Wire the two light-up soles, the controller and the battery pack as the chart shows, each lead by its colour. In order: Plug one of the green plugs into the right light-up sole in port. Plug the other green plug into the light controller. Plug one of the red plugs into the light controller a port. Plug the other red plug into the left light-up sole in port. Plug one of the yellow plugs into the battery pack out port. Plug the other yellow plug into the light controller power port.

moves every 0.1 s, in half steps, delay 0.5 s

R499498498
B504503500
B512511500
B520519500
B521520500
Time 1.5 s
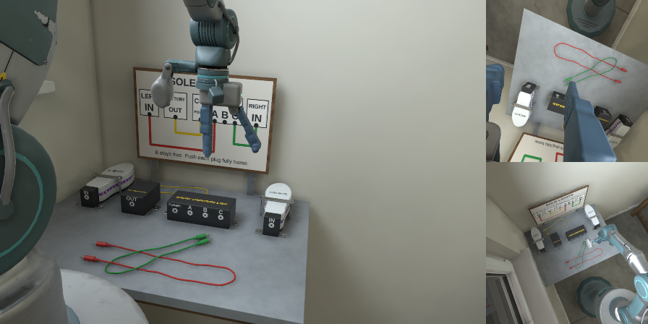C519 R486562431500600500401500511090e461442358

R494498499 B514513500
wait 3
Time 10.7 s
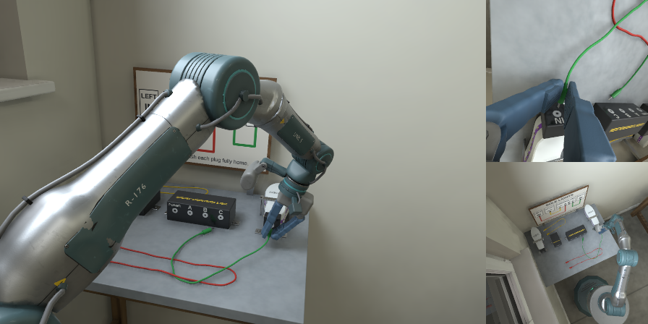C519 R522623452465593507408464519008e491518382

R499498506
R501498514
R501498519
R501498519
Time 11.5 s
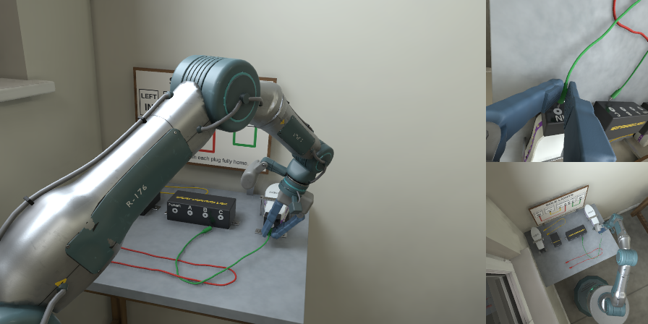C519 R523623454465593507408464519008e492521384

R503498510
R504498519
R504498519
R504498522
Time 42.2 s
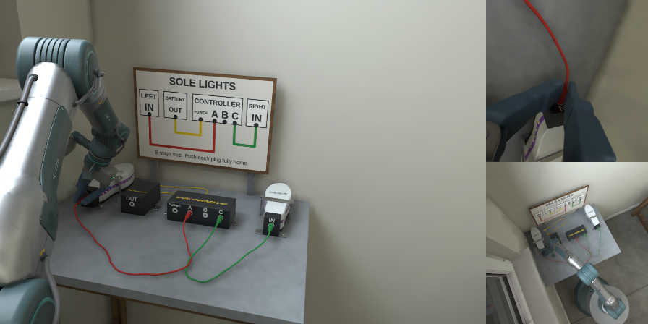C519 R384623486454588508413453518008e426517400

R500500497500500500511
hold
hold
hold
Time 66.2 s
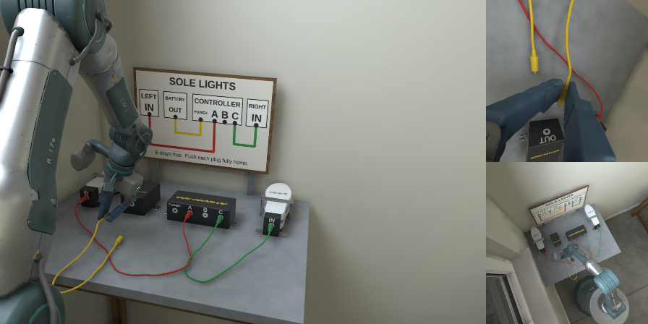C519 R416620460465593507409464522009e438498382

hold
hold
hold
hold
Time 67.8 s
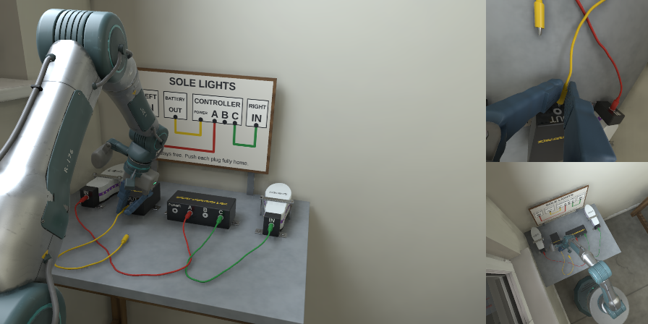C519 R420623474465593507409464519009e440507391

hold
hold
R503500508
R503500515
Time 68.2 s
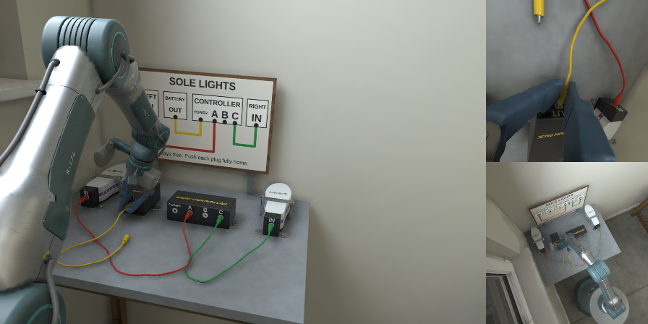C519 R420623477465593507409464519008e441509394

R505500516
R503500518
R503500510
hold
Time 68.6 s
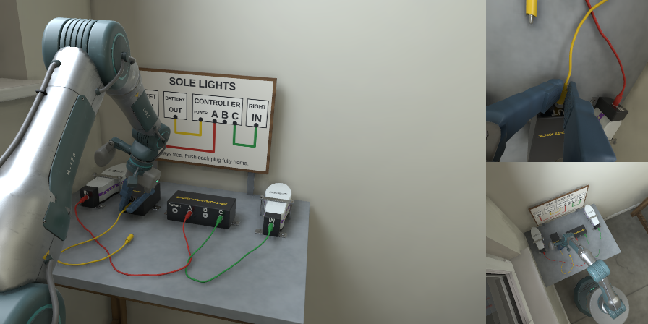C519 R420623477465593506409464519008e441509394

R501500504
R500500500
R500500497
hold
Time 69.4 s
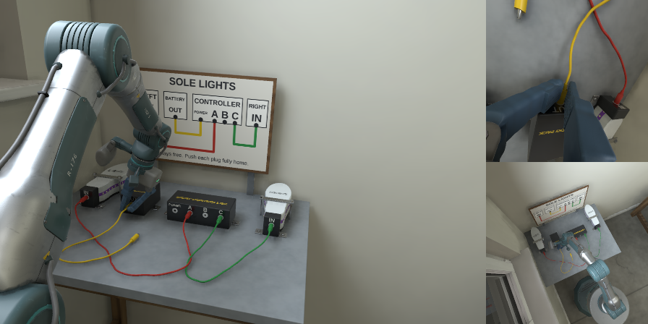C519 R420623478465593507408464519008e441510395

hold
hold
hold
R506472491
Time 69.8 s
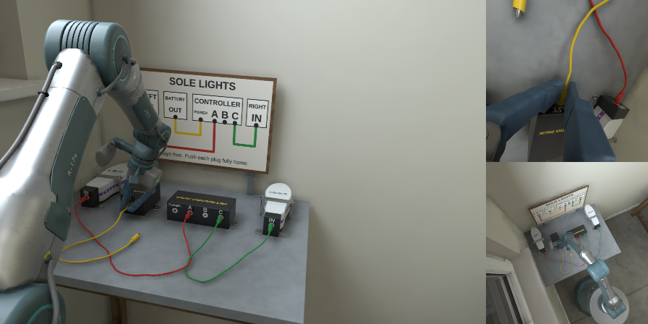C519 R420623478465593507408464519009e441510394

R512450476500502500511
R530446443500506500500
R549468410500506500500
R564494394500506500500
R568512396500506500500
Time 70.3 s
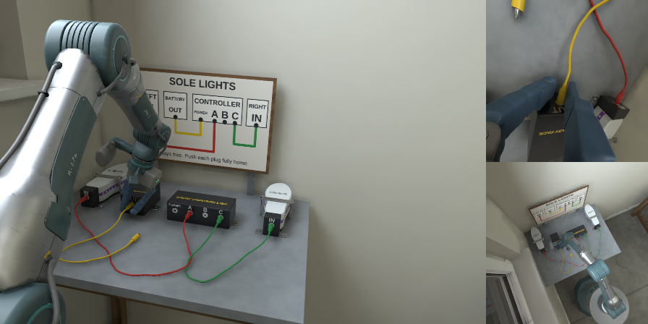C519 R421622478465593506408464519019e441509394

R558516416497504500500
R541512441497502500500
R520506470
R506500488
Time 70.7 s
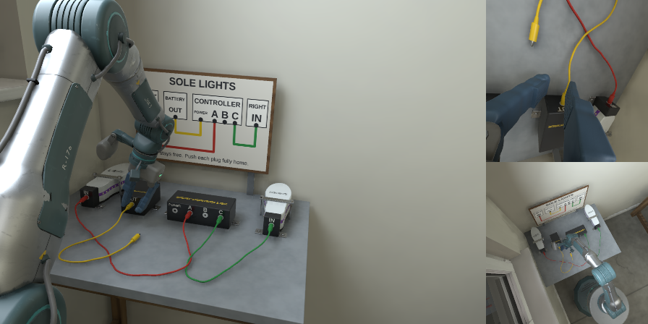C519 R429615462465593509409464522030e445498381

R500498497499500498500
hold
R498500497500500500489
R490514493
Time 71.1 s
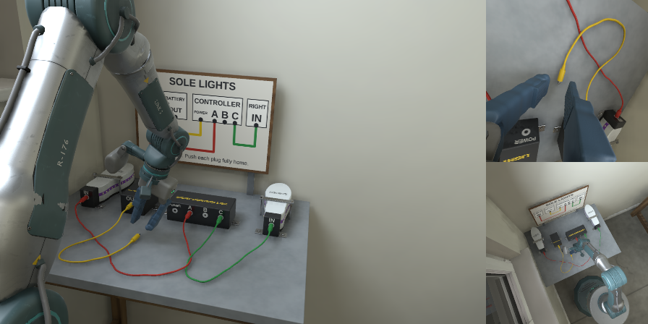C519 R438618450465593509410464524030e448493375

R480532490500502500500
R474546492
R475548496502500499497
R480540497
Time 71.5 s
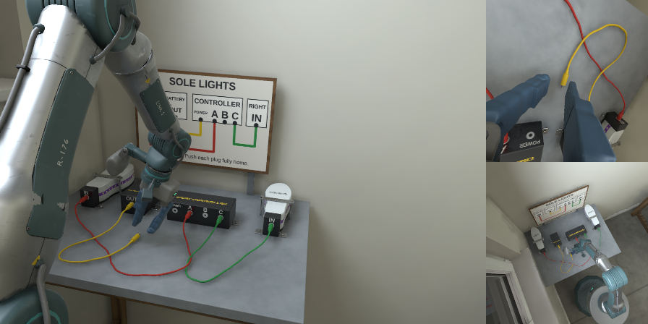C519 R439618450465593509410464525030e448493375

R489526498500500500497
R494512499
R497504500
R497504500500500500487
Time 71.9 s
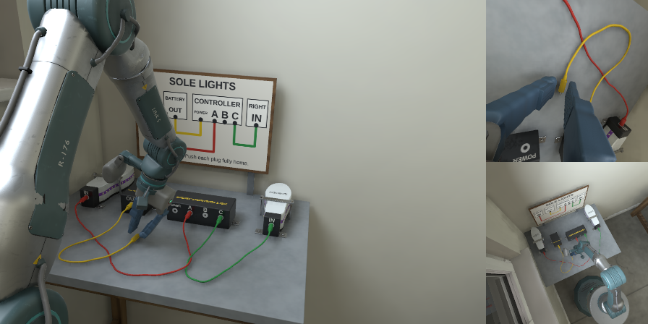C519 R435626448465593509410464525016e447496379

hold
hold
hold
hold
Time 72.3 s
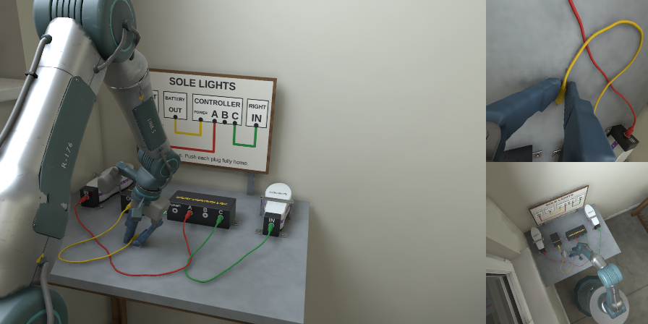C519 R433630448466594509410465525013e447498381

hold
R502484503
R513464511500498500500
R541458529500494500500
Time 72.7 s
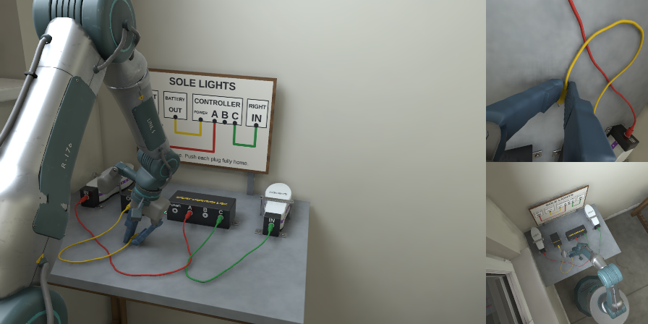C519 R433631448466594509410465525009e447498381

R567466545500494500500
R581482560500494500500
R578490562500494500500
R556496553500494500500
R534498540
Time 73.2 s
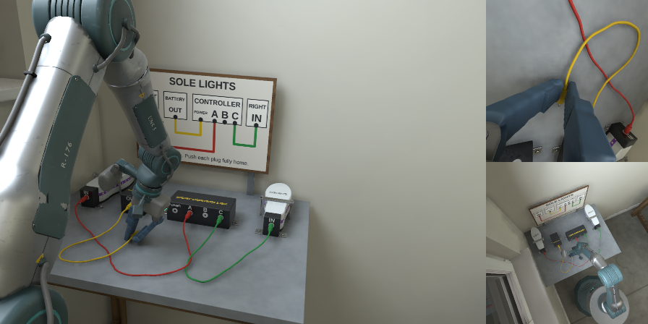C519 R434626450466594509410465524009e448497380

R514498522
hold
hold
hold
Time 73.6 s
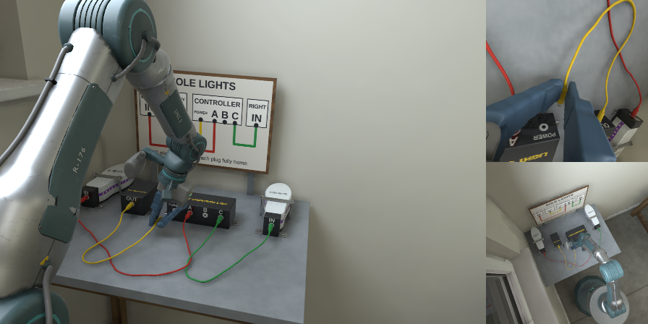C519 R450623462465593506409464520008e455504386

hold
hold
R497498500
hold
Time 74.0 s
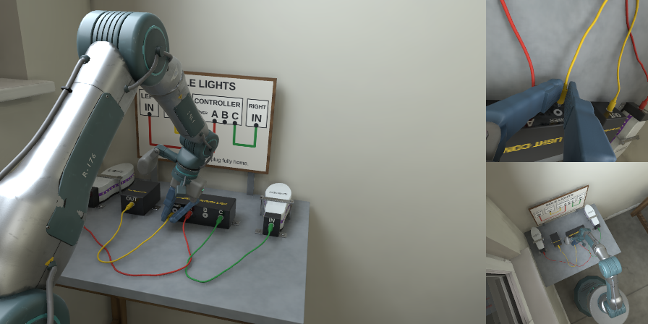C519 R453623466465593506409464519008e456506388

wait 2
R499496506
R501498514
R503498520
R504498519
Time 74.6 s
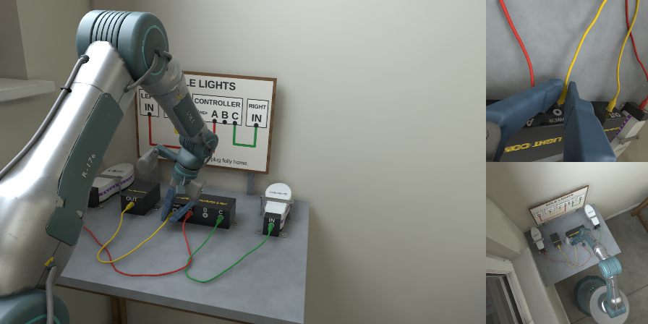C519 R453623467465593506409464519008e456506388

R504498512
hold
hold
hold
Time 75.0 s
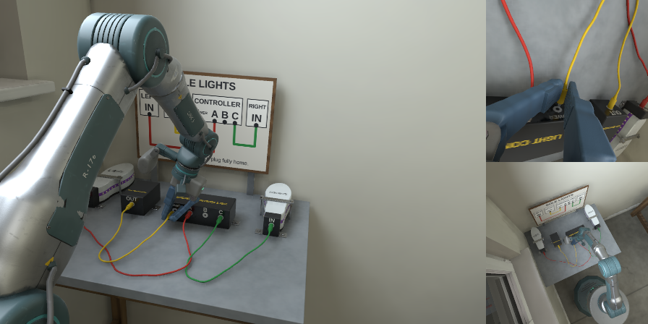C519 R453623469465593506409464520008e457507390

R500498507
R502500513
R502500516
R503500518
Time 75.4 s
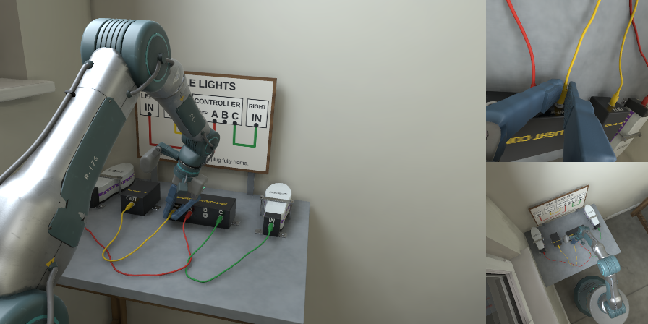C519 R453623471465593506409464519008e457509391

R501500512503500500500
hold
R500500503
R499500498
R499500498502500499500
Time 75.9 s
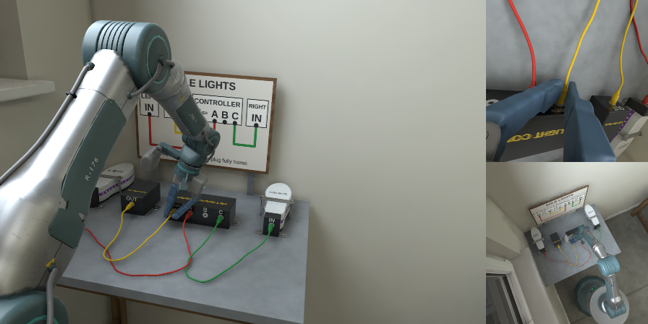C519 R454623472465593505409464520008e457510392

hold
hold
R499500498500500500510
R499500498500500500508
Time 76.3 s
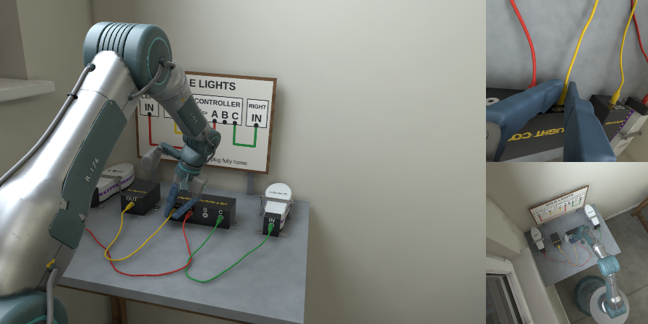C519 R454623472465593507409464519008e457509391

hold
hold
R502486496
R506466495
R511440487
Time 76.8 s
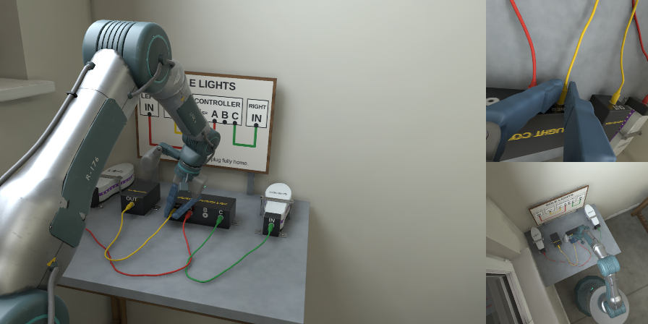C519 R454623472465593507409464519009e457509391

R516420474
R517414455500500500528
R517420435
R514436431
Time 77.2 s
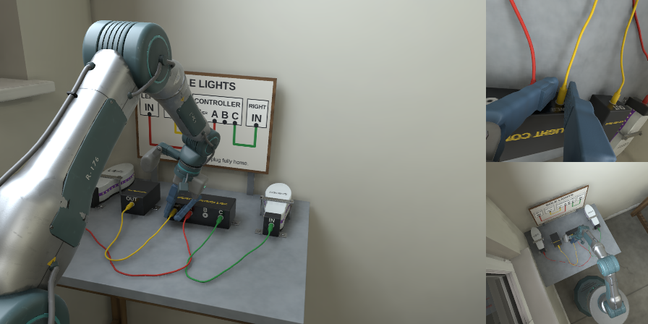C519 R454622472465593506409464519017e457508390

R509454441
R505472462
hold
R499496496
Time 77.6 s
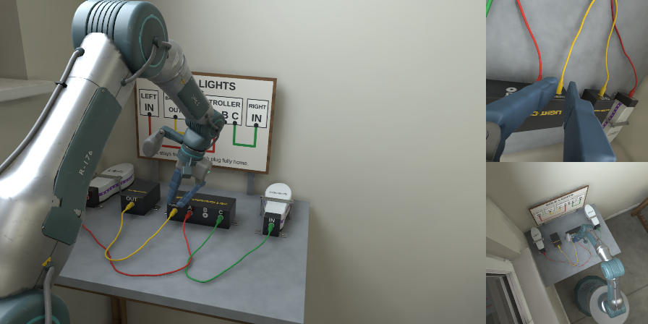C519 R457607466465593507409464519017e456498379

hold
hold
hold
hold
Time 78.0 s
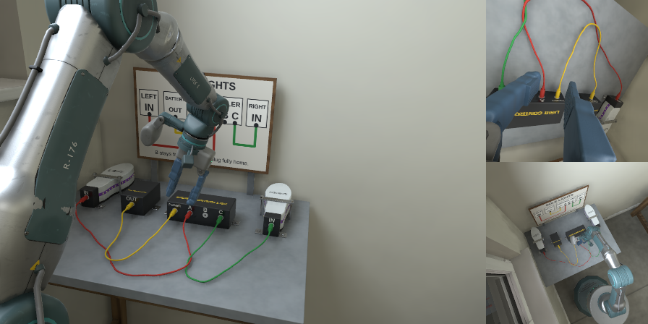C519 R459599455465593507409464519045e456493371

hold
hold
hold
hold
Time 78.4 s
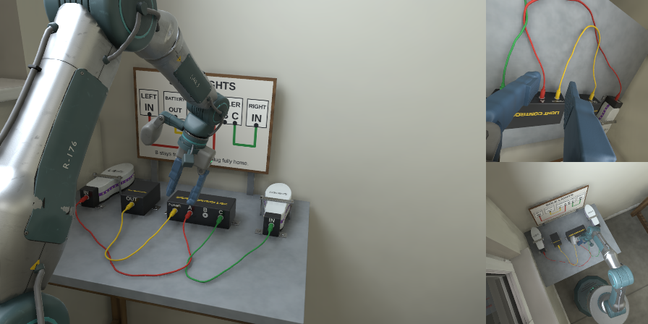C519 R459599456465593507409464519045e456493371

hold
hold
hold
hold
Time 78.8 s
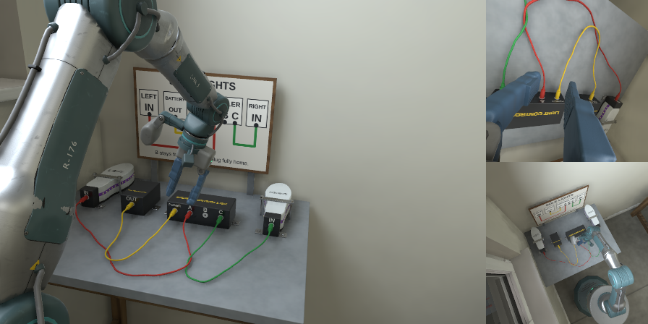C519 R459599456465593507409464519045e456493371

hold
hold
hold
hold
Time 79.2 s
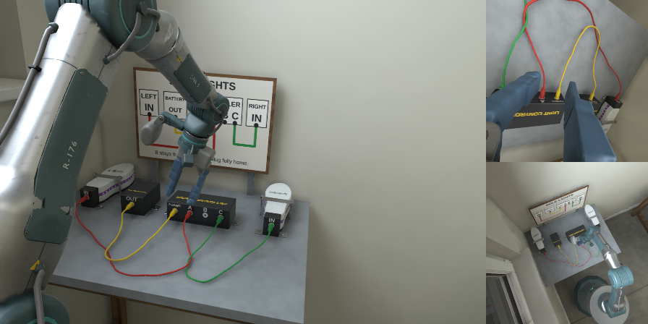C519 R459599456465593507409464519045e456493371

done
